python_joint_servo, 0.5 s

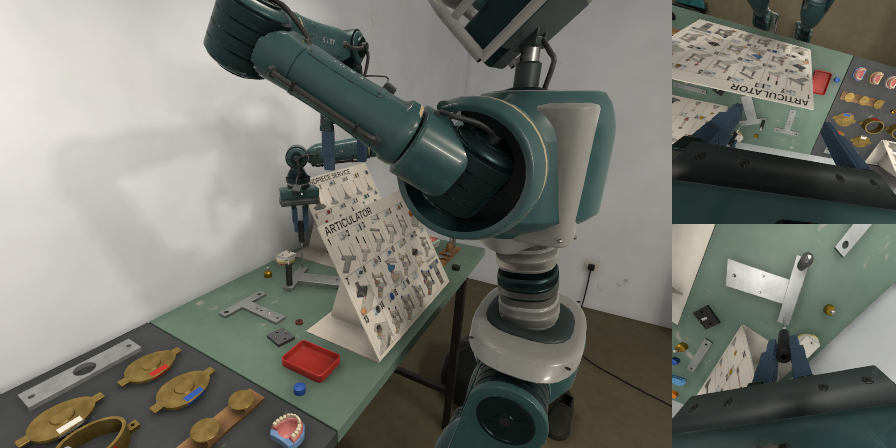R joints 85 10 -95 49 -90 84 -102, 599 -94 150, -1 -1 -100, 63 77 -1, 17. L joints 125 28 -94 111 -56 91 -97, 335 61 392, -1 0 -100, 0 100 0, 110. Torso joints 487. Base. Camera -84 700 510, 54 -78 -32, -82 -57 -1
right.servo_j([1.490, 0.178, -1.650, 0.857, -1.571, 1.461, -1.773])
right.gripper.move(0.017)
left.servo_j([2.189, 0.486, -1.639, 1.945, -0.975, 1.585, -1.697])
left.gripper.move(0.110)
torso.move(0.487)
base.move(0.000, 0.000, 0.000)

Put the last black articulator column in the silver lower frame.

right.servo_j([1.465, 0.171, -1.658, 0.841, -1.581, 1.436, -1.780])
right.gripper.move(0.008)
